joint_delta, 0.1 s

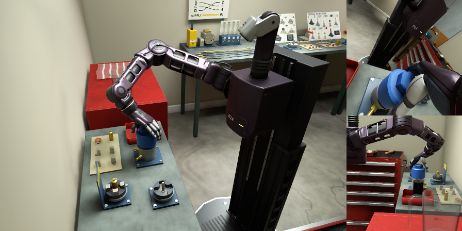R joints 117 40 -131 88 150 -81 -113, 435 -162 130, 0 1 -100, -77 64 1, 81, tips 12 -16 100, 18 95 101, 3 96 102, -11 96 99, -23 91 84. Torso joints 644. Base. Camera 689 589 703, -38 -76 -53, -89 45 0

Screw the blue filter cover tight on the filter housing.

R539456422489548502420500t500500499i500501499r500500500l499502498 T499 B500500500
